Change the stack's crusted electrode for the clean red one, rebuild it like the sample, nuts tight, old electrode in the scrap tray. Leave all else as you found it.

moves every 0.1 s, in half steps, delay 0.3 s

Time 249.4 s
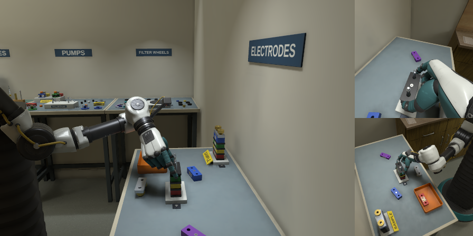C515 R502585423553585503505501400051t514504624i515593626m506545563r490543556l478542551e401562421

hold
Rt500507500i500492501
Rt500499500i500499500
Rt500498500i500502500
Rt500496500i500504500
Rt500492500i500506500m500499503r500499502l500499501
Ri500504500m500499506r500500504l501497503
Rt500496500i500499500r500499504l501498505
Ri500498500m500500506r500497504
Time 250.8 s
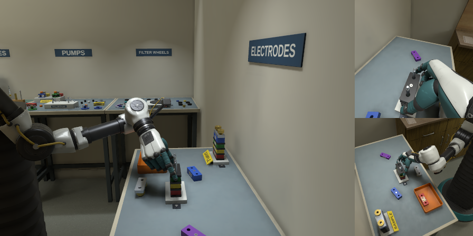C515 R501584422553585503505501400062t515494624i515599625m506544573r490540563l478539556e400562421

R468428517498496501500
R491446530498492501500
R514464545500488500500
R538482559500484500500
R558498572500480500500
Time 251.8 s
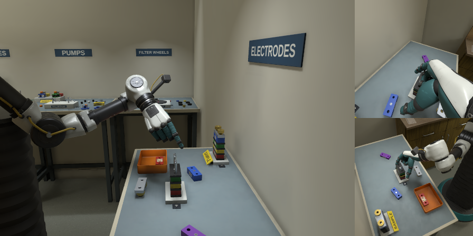C515 R507570443551585512524500403062t515494624i515599625m506544574r490540566l478539559e406555434

R509592513
R499582503
R496562500
R497532499
R497512499
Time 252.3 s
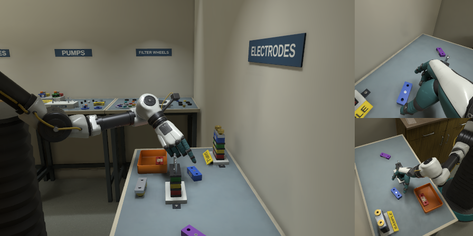C515 R514590450550585516531500405062t515494624i515599625m506544574r490540566l478539559e408553435

hold
hold
hold
R503508501
R510520502
R518530504
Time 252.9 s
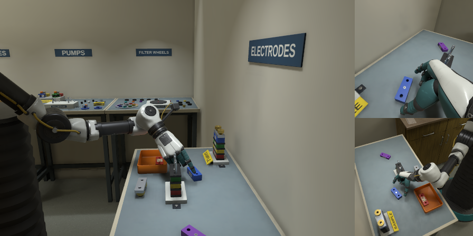C515 R514594449550585517531500405062t515494624i515599625m506544574r490540566l478539559e408553434

R521534505499498498500
R516528505
R508516503
R504504503500500500500
R498498501
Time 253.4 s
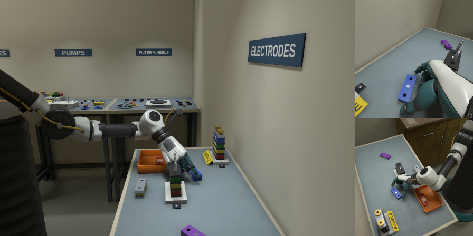C515 R517601450551585517531500405062t515494624i515599625m506544574r490540566l478539559e412550435

hold
hold
hold
Rt500505500i500495500
hold
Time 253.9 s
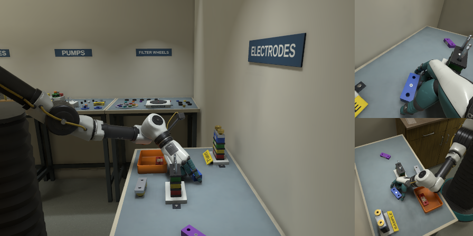C515 R519603450551585517532500405062t515494624i515599625m506544574r490540566l478539559e414548436

Rt500504500i500495500
Rt500504500i500495500
Rt500504500i500495500
Rt500504500i500495500
Rt500504500i500495500
Rt500504500i500495500
Rt500502500i500497500
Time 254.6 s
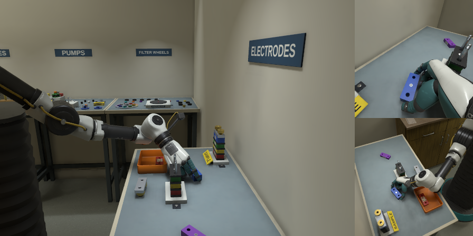C515 R519603450550585517532500405049t515502624i515589625m506544574r490540566l478539559e414548436

Rt500508500i500492500m500500498r500500498l501500499
Rt501514500i501486500m500500497r500500497l501500497
Rt501515500i501486500m500500497
Rt501516500i501484499m500500497r500500497l501500497
Rm500500497r500500497
R498490501m500500497l501501498
R498480501m500500497r500500497l500500498
R496460500
